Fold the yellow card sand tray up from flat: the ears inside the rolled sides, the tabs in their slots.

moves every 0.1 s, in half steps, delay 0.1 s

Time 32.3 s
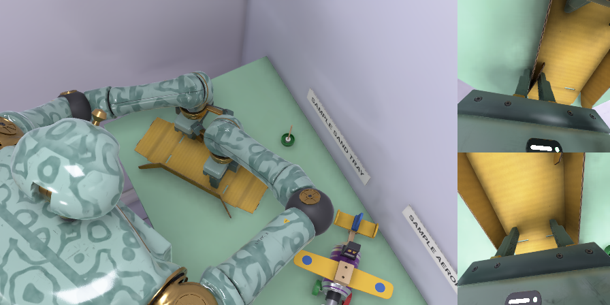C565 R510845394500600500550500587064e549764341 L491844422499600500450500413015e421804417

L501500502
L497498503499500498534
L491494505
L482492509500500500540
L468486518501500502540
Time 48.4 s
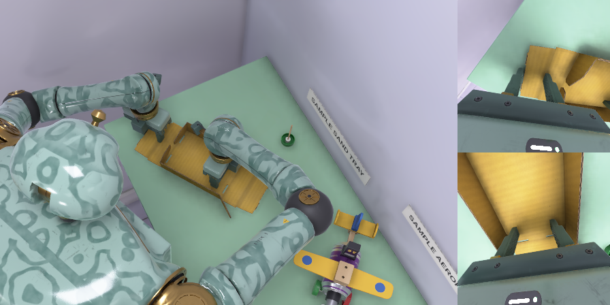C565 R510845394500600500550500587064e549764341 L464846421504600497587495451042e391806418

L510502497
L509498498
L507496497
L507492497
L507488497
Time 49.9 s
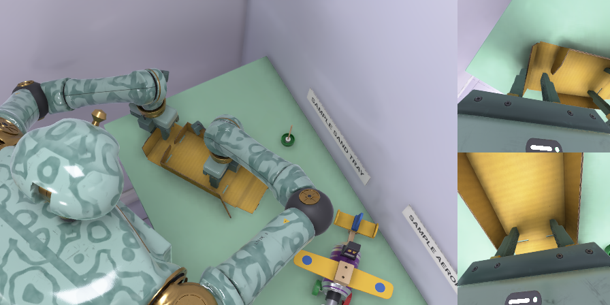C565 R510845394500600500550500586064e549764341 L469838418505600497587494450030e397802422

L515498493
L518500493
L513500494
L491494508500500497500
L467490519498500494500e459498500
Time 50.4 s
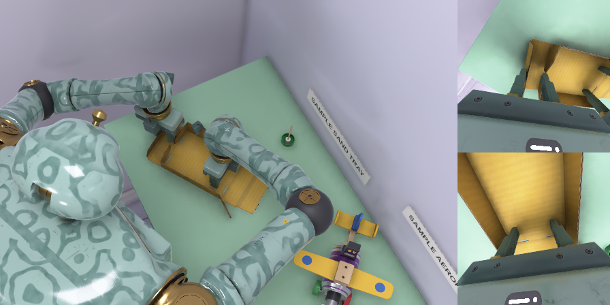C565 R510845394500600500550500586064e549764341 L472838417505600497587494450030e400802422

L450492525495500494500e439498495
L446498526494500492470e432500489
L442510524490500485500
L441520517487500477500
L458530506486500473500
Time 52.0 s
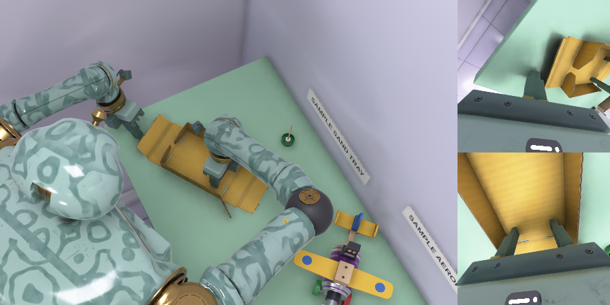C565 R510845394500600500550500586064e549764341 L455845420536591479579458455000e370809404

L521492491493500485500
L522486490492500483500
L530488483490500485500e513516484
L538494480491500486500e522522480
L533496484493500488500
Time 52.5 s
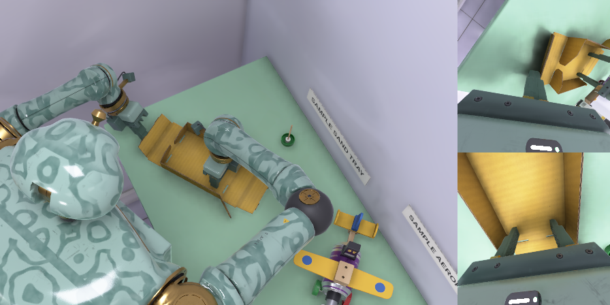C565 R510845394500600500550500586064e549764341 L462843416548583472573445459000e373813400

L524494488494500489513
L521490491495500491500
L522486490497500493510
L524484488496500495500
L524484488497500497508
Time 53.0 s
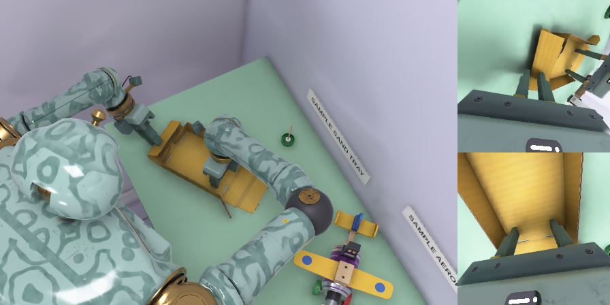C565 R510845395500600500550500586064e549764341 L468840413555578469568437462018e376815399

L531484485497500497500
L537482483497500497506
L538490480497500497500
L533500484497500497504e527514489
L529508485
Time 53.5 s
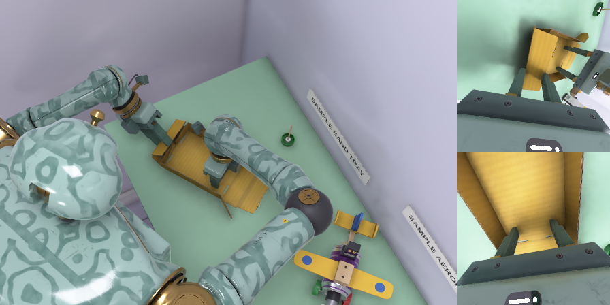C565 R510845394501600499550500586064e549764341 L474834410555577468567436462038e380815402

L529514485500498500503
L524520488512496508500
L515528493522492518500
L509532498530488522500
L506534498539486523493e529516485
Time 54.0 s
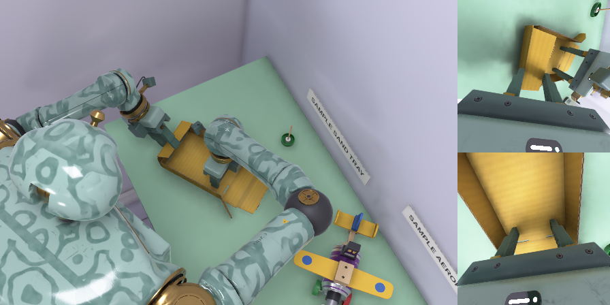C565 R510845394501600500550500586064e549764341 L477833408550584479574446458038e385814405

L506534498543488524500e538520480
L507532497544488526500e546520478
L506532498546490525500e544520472
L507534497548492521496e536522465
L509538495547494513500
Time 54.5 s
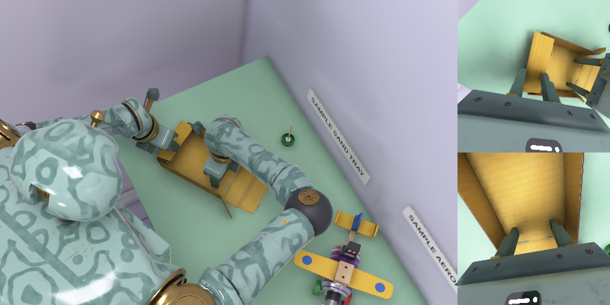C565 R510845394501600500550500586064e549764341 L476834408531592524586484451028e397819400

L509542495539498507500
L508548494520500502496
L505552496500502500492
L503558497
R504502505 L504502505498500501500
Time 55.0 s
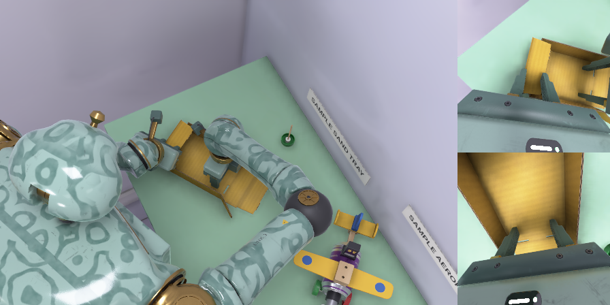C565 R510845394501600500550500587063e549764341 L476835408527582550587501451030e398820397

L504502505500500503510
R504504505500500500500 L505504506498500501506
L498504501
hold
hold
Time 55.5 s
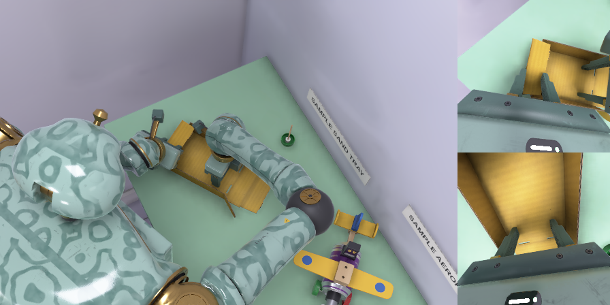C565 R511845395500600499550500587064e549764341 L477835408527583550587501451031e399821396

R502508499 L491500502491498495506
R500512497 L483498504478498489521e469490515
R500516497 L481502505466500486500e454482529
R499520498 L488510507457504486508e445474537
L495516504451508481500e437472536
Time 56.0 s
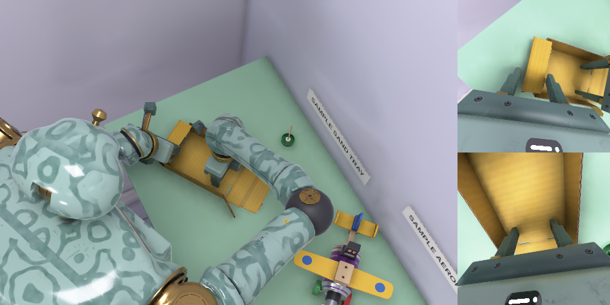C565 R511845395500600500550500587064e549764341 L474835409532587538587489453052e393819399

R499522498 L500516503447512476500e435474527
L504514502449514475500e443478515
L507512499453514477500e455482505
L510506500461514480500
L513502497468514482492
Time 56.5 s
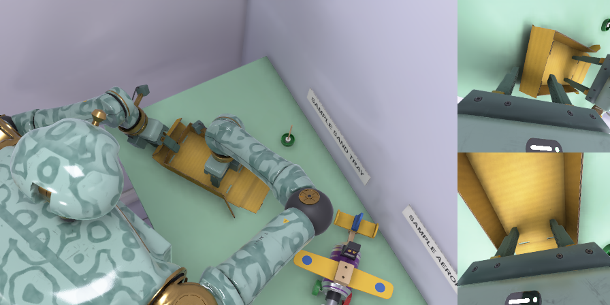C565 R511845395500600500550500587064e549764341 L474838409550586493577452458060e379812405

L516494495476512486500
L518490491481508490490
L518488493488506494500
L518490493493504498500
L512494496
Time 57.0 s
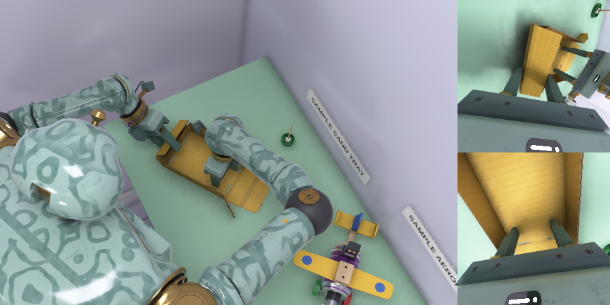C565 R511845395500600499550500587064e549764341 L478836407557577470567436463046e379811407

L507498499497500500500
hold
L503500500499500498494
hold
hold
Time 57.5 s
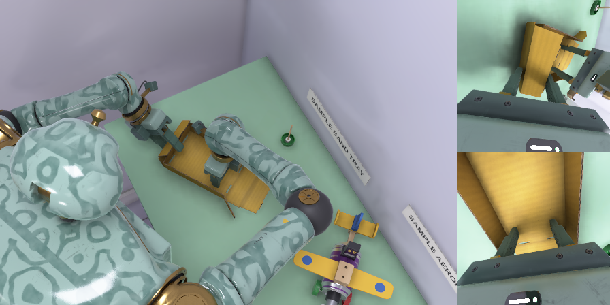C565 R511845395500600499550500587064e549764341 L479836407557576469567435464046e379811407

L504498499500500500500
hold
hold
hold
L506496501497500497510
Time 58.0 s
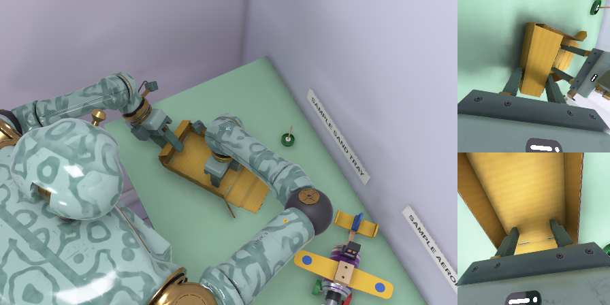C565 R511845395500600499550500587064e549764341 L479836407556577469567436464046e380811408

L508492501495500491516
L508490501492500483500
L506490501487500474500
L503490500483500470500e480516460
L498494501483500470500e480518457
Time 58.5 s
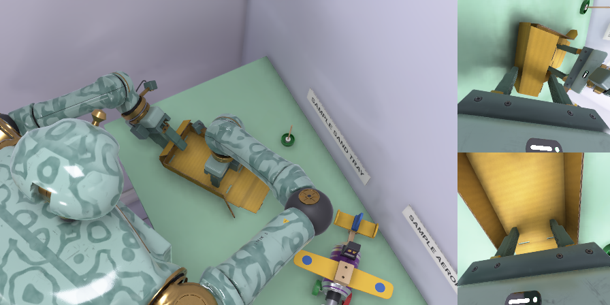C565 R511845395500600499550500587064e549764341 L480834407565568465560426468062e378812405

L497500503488500479500
L494510505495500491485
L495512504503500503500
L498512501506500513479
L504510499512500524500
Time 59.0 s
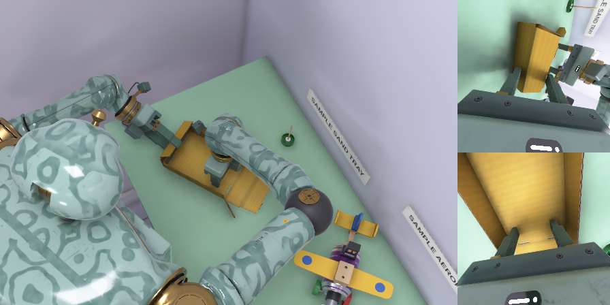C565 R511845395500600499550500587064e549764341 L479834407573555460548417474051e374815399

L509508498514500527500
L509504498509500518500
hold
L504502499499500498492
hold
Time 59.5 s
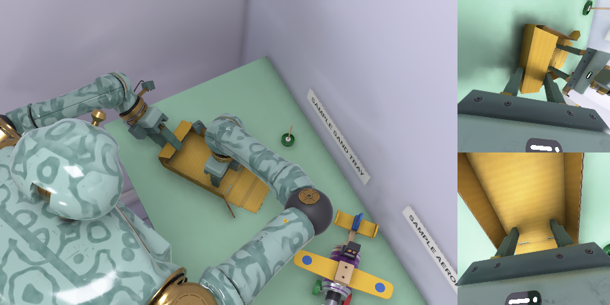C565 R511845395500600499550500587064e549764341 L478836407562570466562429467044e377812405

hold
hold
L512500496500500500500
L513500494501500502500
L516500495501500502500
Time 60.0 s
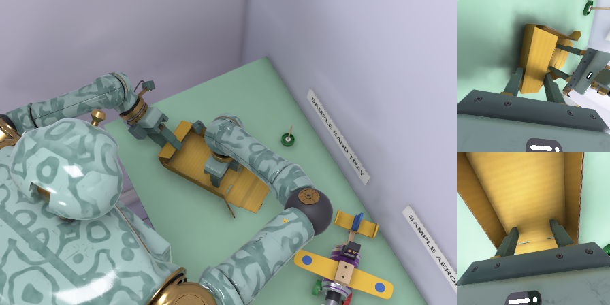C565 R511845395501600499550500587064e549764341 L479836407562571466563430466044e377812406

L516500495500500500500
hold
L510502497499500498500
hold
hold
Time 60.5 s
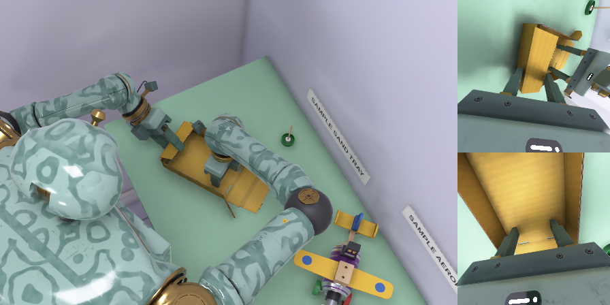C565 R511845395501600499550500587064e549764341 L480835407560573467564432465045e379812407

hold
L510496497496500495510
L512490496495500491518
L509486498491500482500
L500484503485500476500e480512470
L495486504485500471500
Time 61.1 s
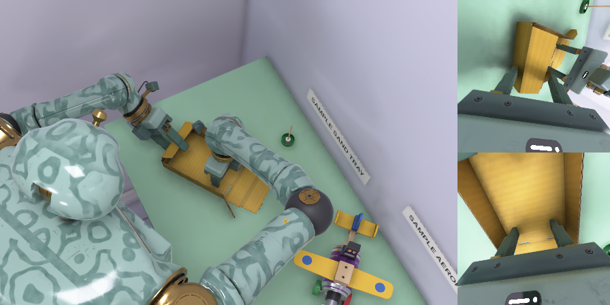C565 R511845395500600500550500587064e549764341 L481833406566566464558425468063e377813404

L495492504485500471500
L495496504486500473500
L494498505488500479500
L494506505493500488500
L495514504497500497483
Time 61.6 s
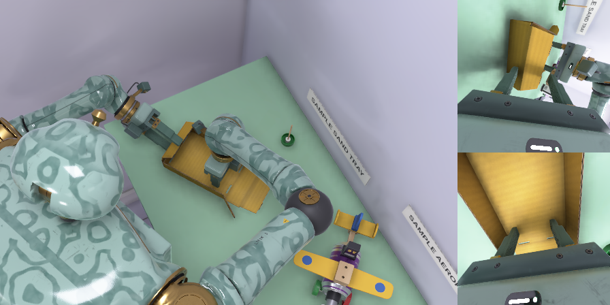C565 R511845395500600499550500587064e549764341 L479831407578545457540411479063e373815396

L498514504503500503500
L500514503506500511490
L501512502510500522500
L504510499514500530500e514488533
L506508501516500533500
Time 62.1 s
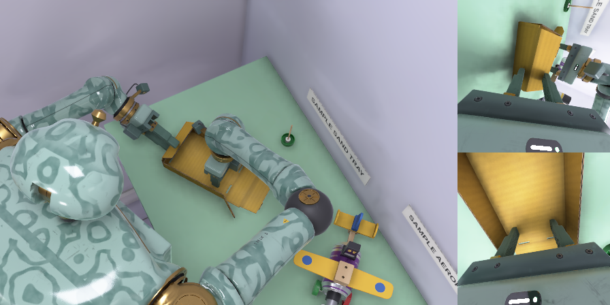C565 R511845395500600499550500587064e549764341 L479834407575552459546415475037e373814398

L506506501517500530500
L504504502511500520500
L501502502503500507497
hold
hold
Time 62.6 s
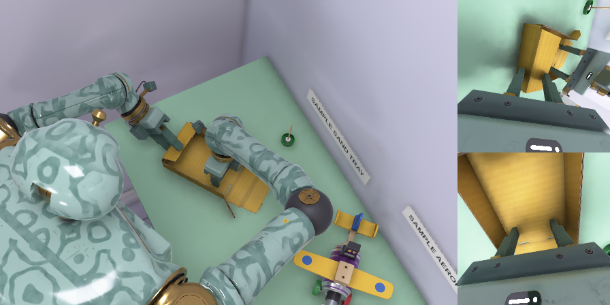C565 R511845395500600499550500587064e549764341 L479836407562571466562430466035e378812406

L501500502
hold
hold
L503504500514496517500
L503508500529492533500
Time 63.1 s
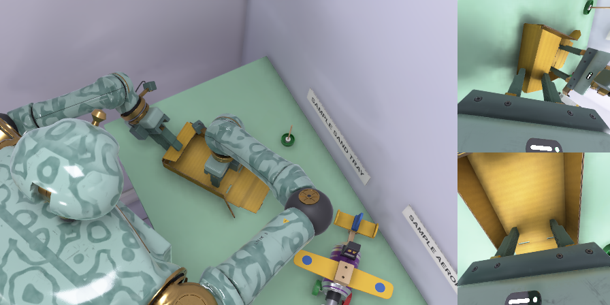C565 R511845395500600499550500587064e549764341 L479836407559575469566434464034e379811407

L504508502538488534500e543498522
L500506503541486528497e545506508
L498504501544486526500
L500504503547488526496
L501504502549490525500
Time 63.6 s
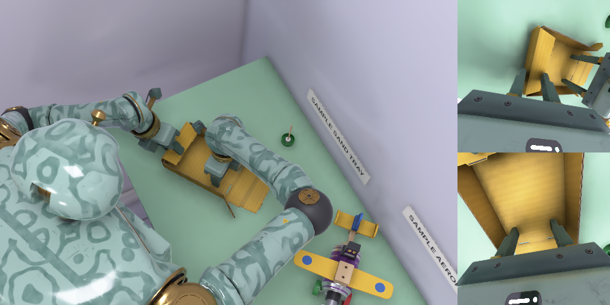C565 R511845395500600499550500587064e549764341 L479838407539592504583467455028e388811410

L501506502550492521497
L500510500548494515500
L497516500543496512500
L496520501526498507500
L497522503510500502500
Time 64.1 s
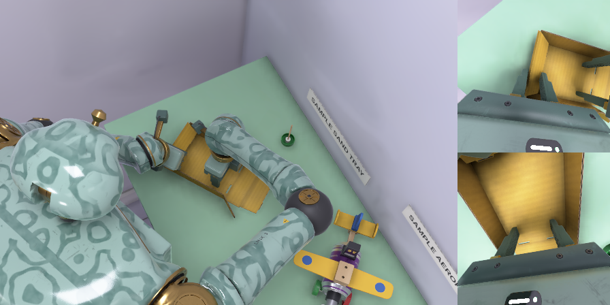C565 R511845395500600500550500587064e549764341 L479840407525585546588500452025e400816405

L495518504
L495514504500500500475
L498510504
L498506504
R499522498 L500504503
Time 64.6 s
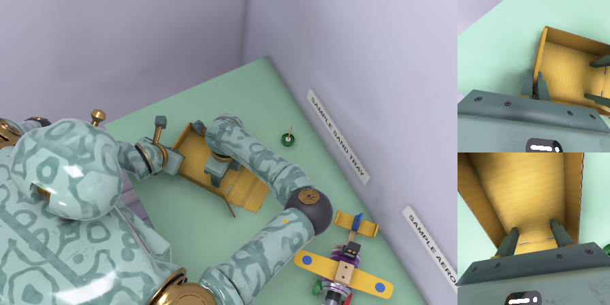C565 R511845395500600499550500587064e549764341 L477843407525585547588500452006e398815406

L498504504
hold
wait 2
R500508497
R500494500500502500460
R502470506497506503460
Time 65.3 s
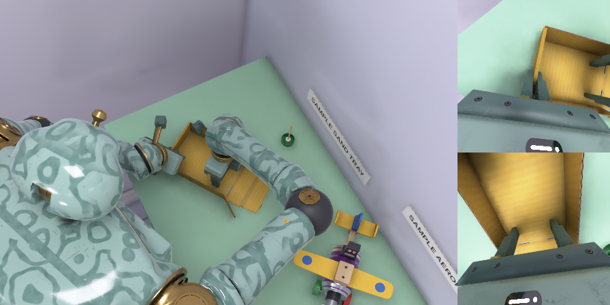C565 R511845395500600500550500587064e549764341 L477843407526585547588500452006e398815406

R501448514492514506460
R494450528486528511485
R484462541483540517492
R475472549481544518500
R468478549481544518495
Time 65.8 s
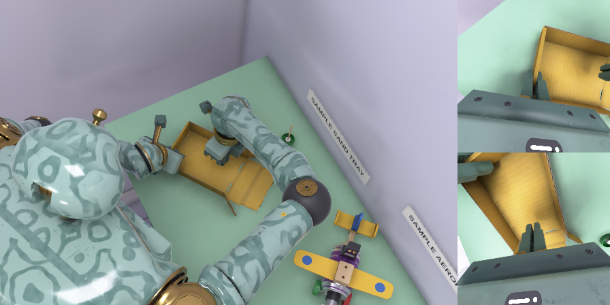C565 R509835402489599490568515572004e544759347 L477843408525585547588501452006e398815406

R454480548482544519500
R441484548485546520500
R424490552488546523500
R415498551489542522500
R427508541494530515500
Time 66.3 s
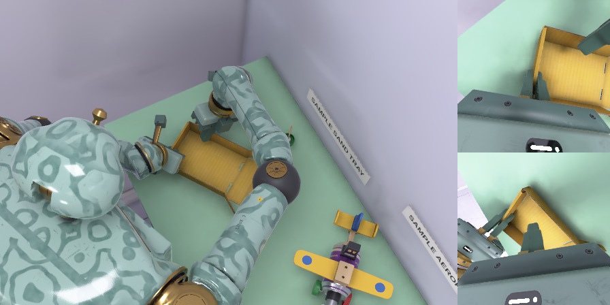C565 R494831416465592485585538536000e527763357 L477843408525585547588501452006e398815406

R449514526498516507500
R474512513500506503500
R491504505501502502500
R500502500
hold
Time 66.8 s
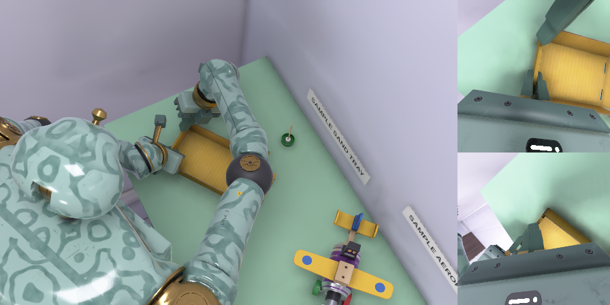C565 R485833421458590487586544525000e521766359 L477843408525585547588501452006e398815406

hold
hold
R500504500 L499504498497500500507
R500510500 L500506500
R500514500 L500508500
R502516499 L500508500498500501507
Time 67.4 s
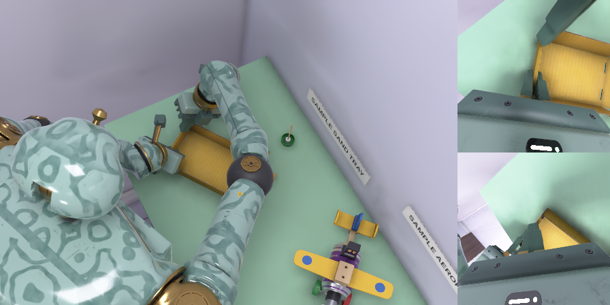C565 R485834421458590488586544525000e521766359 L477843408525585547588500452006e398815406

R502520499 L500510500498500501507
R503522497 L500508500500500500507
R503524497 L500506500
R503526497 L500508500
R503526497
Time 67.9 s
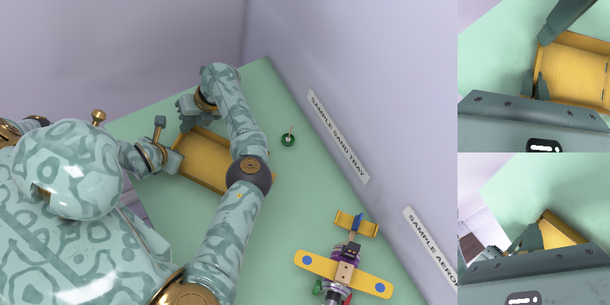C565 R485835421457590488586544526000e521767359 L477844408525584547588500452007e398815406

hold
R505526496
hold
hold
hold
hold
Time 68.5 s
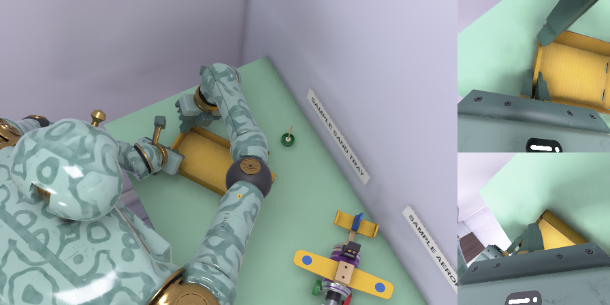C565 R485835421457589488586545526000e521767359 L477845408525584547588500452007e397815406

hold
hold
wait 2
R505518496 L499502498498500501519
R505508496
R505496496 L500494497
